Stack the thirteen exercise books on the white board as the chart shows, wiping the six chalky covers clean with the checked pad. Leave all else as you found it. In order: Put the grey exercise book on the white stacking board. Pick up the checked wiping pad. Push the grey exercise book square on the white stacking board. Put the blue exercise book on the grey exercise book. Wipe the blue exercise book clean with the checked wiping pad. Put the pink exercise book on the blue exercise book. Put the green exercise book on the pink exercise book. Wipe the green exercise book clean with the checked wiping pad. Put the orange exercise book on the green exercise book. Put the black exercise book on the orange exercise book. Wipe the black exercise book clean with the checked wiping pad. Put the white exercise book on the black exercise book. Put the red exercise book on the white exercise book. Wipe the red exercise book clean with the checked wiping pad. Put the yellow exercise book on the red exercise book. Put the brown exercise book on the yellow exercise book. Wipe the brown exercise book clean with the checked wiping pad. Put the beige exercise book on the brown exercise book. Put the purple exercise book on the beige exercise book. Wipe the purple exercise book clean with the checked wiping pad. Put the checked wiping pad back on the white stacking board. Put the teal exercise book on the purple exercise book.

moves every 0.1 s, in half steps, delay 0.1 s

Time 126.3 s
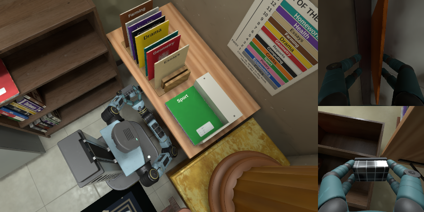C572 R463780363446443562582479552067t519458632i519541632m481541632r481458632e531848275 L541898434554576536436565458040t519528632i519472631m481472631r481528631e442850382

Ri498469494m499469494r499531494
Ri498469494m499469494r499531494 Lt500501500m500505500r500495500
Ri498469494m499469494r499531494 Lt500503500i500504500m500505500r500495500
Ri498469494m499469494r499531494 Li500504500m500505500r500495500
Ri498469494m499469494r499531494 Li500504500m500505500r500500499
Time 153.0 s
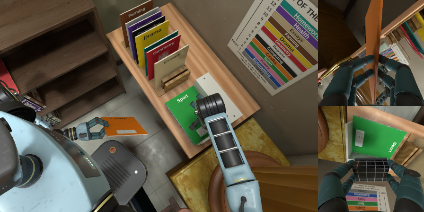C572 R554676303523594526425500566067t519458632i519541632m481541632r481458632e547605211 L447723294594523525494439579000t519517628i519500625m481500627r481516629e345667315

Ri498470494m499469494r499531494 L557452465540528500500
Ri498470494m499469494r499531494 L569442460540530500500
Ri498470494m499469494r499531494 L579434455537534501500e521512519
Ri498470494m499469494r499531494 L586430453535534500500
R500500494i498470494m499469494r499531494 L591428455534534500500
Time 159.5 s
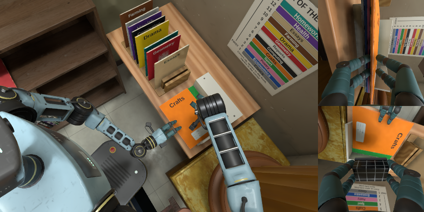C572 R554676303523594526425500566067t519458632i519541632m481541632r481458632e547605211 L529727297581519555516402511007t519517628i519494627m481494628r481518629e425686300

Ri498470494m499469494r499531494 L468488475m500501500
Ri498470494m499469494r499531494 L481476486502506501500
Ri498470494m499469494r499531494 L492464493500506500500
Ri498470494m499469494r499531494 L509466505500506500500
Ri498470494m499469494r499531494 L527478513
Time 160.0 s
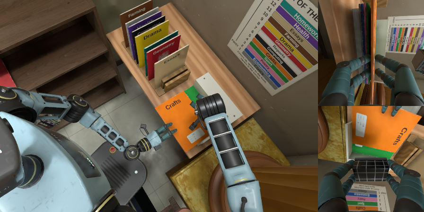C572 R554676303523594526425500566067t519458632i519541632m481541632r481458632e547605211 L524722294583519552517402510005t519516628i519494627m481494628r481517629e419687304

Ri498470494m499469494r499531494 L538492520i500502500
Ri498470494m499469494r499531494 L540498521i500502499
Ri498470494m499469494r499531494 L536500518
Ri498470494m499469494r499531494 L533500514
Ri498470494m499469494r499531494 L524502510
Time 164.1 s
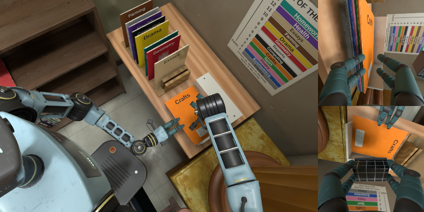C572 R554676303523594526425500566067t519458632i519541632m481541632r481458632e547605211 L532721298583518552516402510026t519521631i519479631m481479631r481521631e424685305

Ri498470494m499469494r499531494
Ri498470494m499469494r499531494
Ri498470494m499469494r499531494
Ri498470494m499469494r499531494
Ri498470494m499469494r499531494
Ri498470494m499469494r499531494
Ri498470494m499469494r499531494 L501500498t500495500i500504501m500505500r500495500
Ri498470494m499469494r499531494 L492500491
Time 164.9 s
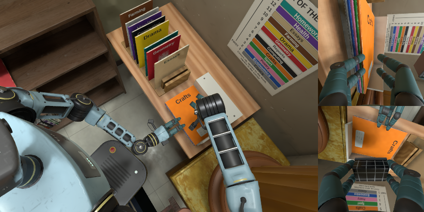C572 R554675303523594526425500566067t519458632i519541632m481541632r481458632e547605211 L532721298583519552516402510026t519521631i519479631m481479631r481521631e425685304

Ri498470494m499469494r499531494 L480496490t500494500i500504500m500505500r500495500
Ri498470494m499469494r499531494 L465490491497498497500t500499500m500501500r500499500
Ri498470494m499469494r499531494 L451484504492494491500t500495499i500507498m500506498r500494498
Ri498470494m499469494r499531494 L440480524484490485500t500499500i500503500m500502500r500498500
Ri498470494m499469494r499531494 L435478547477488478500t500497499i500504499m500504499r500496499
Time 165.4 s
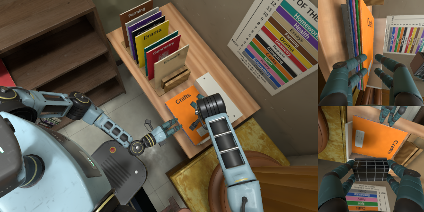C572 R554676303523594526425500566067t519458632i519541632m481541632r481458632e547605211 L528719298583519552515402512015t519515631i519484631m481484631r481516631e421686306

Ri498470494m499469494r499531494 L433478569471490472500t500501500i500500501m500499501r500501501
Ri498470494m499469494r499531494 L432480586468490469500
Ri498470494m499469494r499531494 L431482596464492468500
Ri498470494m499469494r499531494 L432482598464492468500i500499500
Ri498470494m499469494r499531494 L432482598464492466500e415470566
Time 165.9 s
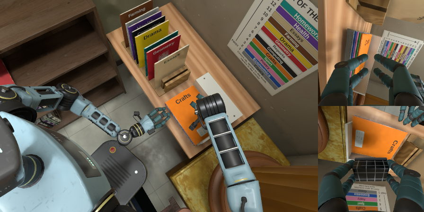C572 R554676303523594526425500566067t519458632i519541632m481541632r481458632e547605211 L514715312582515555496405532012t519514631i519486631m481486631r481514631e406687317

Ri498470494m499469494r499531494 L435484595464492466500
Ri498470494m499469494r499531494 L438486594464494466500
Ri498470494m499469494r499531494 L441488591464494468500
Ri498470494m499469494r499531494 L441490589464494468500
Ri498470494m499469494r499531494 L441490589462494467500
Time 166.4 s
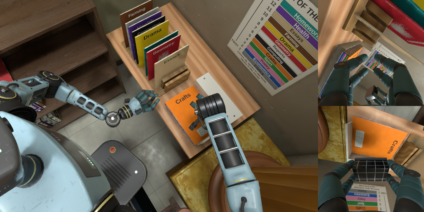C572 R554676303523594526425500566067t519458632i519541632m481541632r481458632e547605211 L500711334583510555472422557013t519514631i519485631m481486631r481514631e386680329

Ri498470494m499469494r499531494 L441492589462496467500
Ri498470494m499469494r499531494 L439492588462496467500
Ri498470494m499469494r499531494 L440492586464496468500
Ri498470494m499469494r499531494 L440490586464496468500e451456525
Ri498470494m499469494r499531494 L442490587464498468500
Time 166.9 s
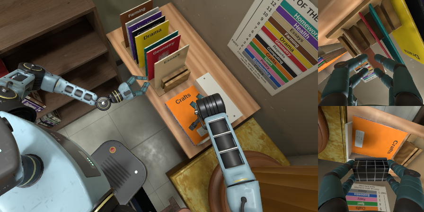C572 R554676303523594526425500566067t519458632i519541632m481541632r481458632e547605211 L489710350583507555457445572013t519514631i519485631m481486631r481514631e375674333

Ri498470494m499469494r499531494 L441490589462498467500
Ri498470494m499469494r499531494 L441490589462498467500
Ri498470494m499469494r499531494 L442492587464498468500
Ri498470494m499469494r499531494 L446492582466498469500
Ri498470494m499469494r499531494 L454492576469498472500
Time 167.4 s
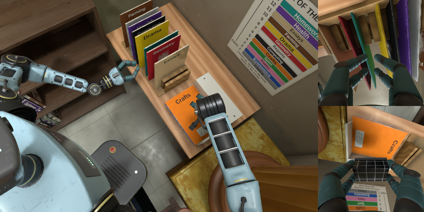C572 R554676303523594526425500566067t519458632i519541632m481541632r481458632e547605211 L476707371583502555446480582013t519514631i519485631m481486631r481514631e365664336

Ri498470494m499469494r499531494 L466494569472500477500
Ri498470494m499469494r499531494 L479496556478500483500
Ri498470494m499469494r499531494 L490498541485500489500
Ri498470494m499469494r499531494 L495498524
Ri498470494m499469494r499531494 L498498512
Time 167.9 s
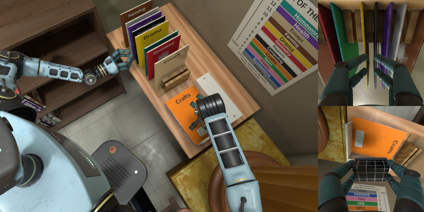C572 R554676303523594526425500566067t519458632i519541632m481541632r481458632e547605211 L470707384583500555445502583013t519514631i519485631m481486631r481514631e363661338

Ri498470494m499469494r499531494 L499498502498500499500
Ri498470494m499469494r499531494 L501498498
Ri498470494m499469494r499531494
Ri498470494m499469494r499531494
Ri498470494m499469494r499531494
Ri498470494m499469494r499531494
Ri498470494m499469494r499531494
Ri498470494m499469494r499531494
Ri498470494m499469494r499531494
Ri498470494m499469494r499531494 L500496494
Ri498470494m499469494r499531494
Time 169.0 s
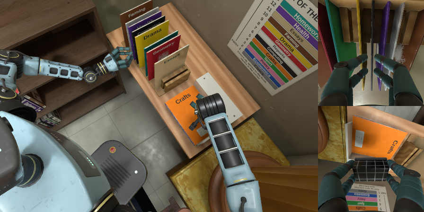C572 R554676303523594526425500566067t519458632i519541632m481541632r481458632e547605211 L470707385583500555445503583013t519514631i519485631m481486631r481514631e363661338

Ri498470494m499469494r499531494
Ri498470494m499469494r499531494
Ri498470494m499469494r499531494
Ri498470494m499469494r499531494
Ri498470494m499469494r499531494 L503498497
Ri498470494m499469494r499531494 L517500505501492498500
Ri498470494m499469494r499531494 L535500517501486498500
Ri498470494m499469494r499531494 L544500522500486500500
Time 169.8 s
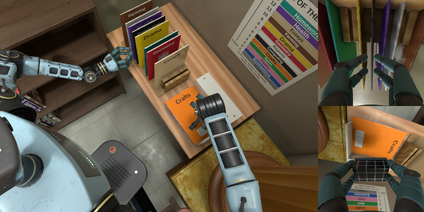C572 R554676303523594526425500566067t519458632i519541632m481541632r481458632e547605211 L471706385583500556444503583013t519514631i519485631m481486631r481514631e364662338

Ri498470494m499469494r499531494 L544498522500490500500t500496500i500504500m500505500r500495500
Ri498470494m499469494r499531494 L533498516i500505500e541512509
Ri498470494m499469494r499531494 L520498508t500496500m500505500r500495500
Ri498470494m499469494r499531494 L511498504t500496500i500505500m500501500r500495500
Ri498470494m499469494r499531494 Lt500501500i500504500r500495500
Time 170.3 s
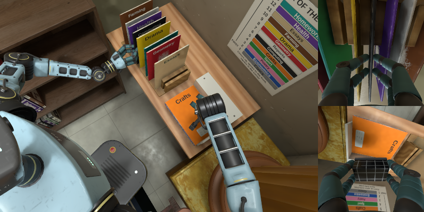C572 R554676303523594526425500566067t519458632i519541632m481541632r481458632e547605211 L478706390579499561439503579005t519511631i519490631m481489631r481510631e371666338

Ri498470494m499469494r499531494 Lt500497499i500504499m500506498r500495498
Ri498470494m499469494r499531494 L503498497t500489495i500516492m500520491r500483491
Ri498470494m499469494r499531494 Lt500481490i500527483m500530482r500472482
Ri498470494m499469494r499531494 Lt500479488i500531479m500533478r500468478
Ri498470494m499469494r499531494 L493494489m500532478
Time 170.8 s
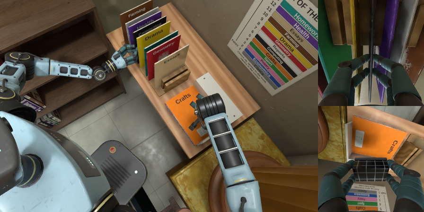C572 R554676303523594526425500566067t519458632i519541632m481541632r481458632e547605211 L479706391579499561439503579000t519509630i519493630m481492631r481508631e372666339

Ri498470494m499469494r499531494 L481492481
Ri498470494m499469494r499531494 L460488467m500531479
Ri498470494m499469494r499531494 L439484454502502501500
Ri498470494m499469494r499531494 L416484441
Ri498470494m499469494r499531494 L398484429502504501500
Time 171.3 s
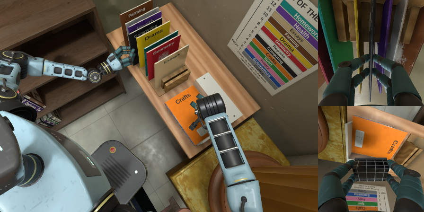C572 R554676303523594526425500566067t519458632i519541632m481541632r481458632e547605211 L472705386579500561439503579000t519508630i519493630m481492631r481508631e366663338

Ri498470494m499469494r499531494 L388488422502506501500
Ri498470494m499469494r499531494 L384488416503508499500
Ri498470494m499469494r499531494 L384490414503508499500
Ri498470494m499469494r499531494 L387490411501508496500
Ri498470494m499469494r499531494 L409492407495508494500
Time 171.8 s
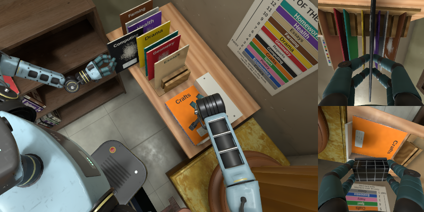C572 R554676303523594526425500566067t519458632i519541632m481541632r481458632e547605211 L449703371582501558442502582000t519508630i519493630m481492631r481508631e350650335

Ri498470494m499469494r499531494 L438492401489506488500
Ri498470494m499469494r499531494 L482494396478506483500
Ri498470494m499469494r499531494 L521496391471506479500
Ri498470494m499469494r499531494 L551498390464506474500
Ri498470494m499469494r499531494 L566500388461506471500
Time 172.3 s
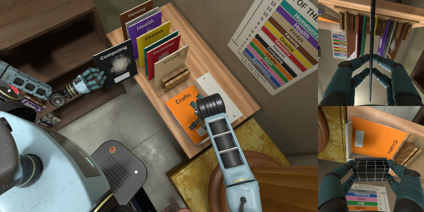C572 R554676303523594526425500566067t519458632i519541632m481541632r481458632e547605211 L443701349584501554447521582000t519508630i519493630m481492631r481508631e345646332

Ri498470494m499469494r499531494 L572500388459508471500e533574494
Ri498470494m499469494r499531494 L573498386458508472500
Ri498470494m499469494r499531494 L573498386460508473500
Ri498470494m499469494r499531494 L573500386458508474500
Ri498470494m499469494r499531494 L575500387458508474500
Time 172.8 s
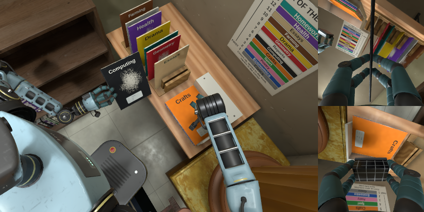C572 R554676303523594526425500566067t519458632i519541632m481541632r481458632e547605211 L456701329586500551456550574000t519508630i519493630m481492631r481507631e351659330

Ri498470494m499469494r499531494 L575500387458508474500t500482490i500530479r500469478
Ri498470494m499469494r499531494 L573498386458506474500
Ri498470494m499469494r499531494 L572500388457506476500e560572460
Ri498470494m499469494r499531494 L572500388457508476500e565568457
Ri498470494m499469494r499531494 L574500389457508476500e569562454
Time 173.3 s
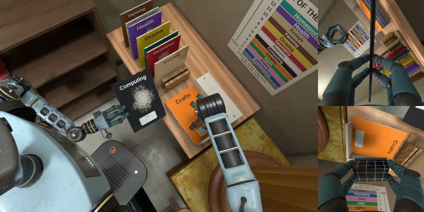C572 R554676303523594526425500566067t519458632i519541632m481541632r481458632e547605211 L471701307588500548469577556000t519508629i519492630m481492631r481507630e361678320

Ri498470494m499469494r499531494 L580500397457506476500
Ri498470494m499469494r499531494 L587500408457504476500
Ri498470494m499469494r499531494 L602500433456502478500m500532478
Ri498470494m499469494r499531494 L619502459458498479500
Ri498470494m499469494r499531494 L631500494462494480500
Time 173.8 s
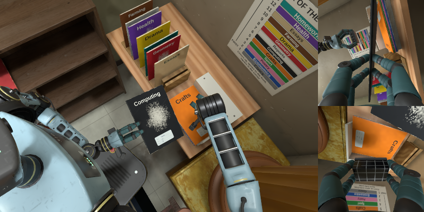C572 R554676303523594526425500566067t519458632i519541632m481541632r481458632e547605211 L489701289589499546485594531000t519508629i519492630m481491631r481507630e377691307

Ri498470494m499469494r499531494 L636502519466490481500
Ri498470494m499469494r499531494 L633500537472488483500e607502485
Ri498470494m499469494r499531494 L624502545475488486500
Ri498470494m499469494r499531494 L608500542479490487500
Ri498470494m499469494r499531494 L589502536482492490500
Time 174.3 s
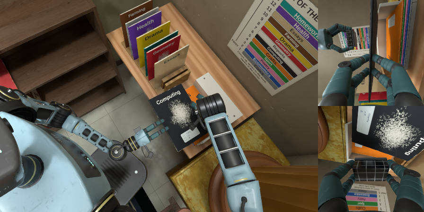C572 R554676303523594526425500566067t519458632i519541632m481541632r481458632e547605211 L515701293585499553496600509000t519508629i519492630m481491631r481507630e400694298

Ri498470494m499469494r499531494 L565502526488494492500
Ri498470494m499469494r499531494 L545502518491496495500t500483491i500531478r500470479
Ri498470494m499469494r499531494 L524502510
Ri498470494m499469494r499531494 L511502505
Ri498470494m499469494r499531494
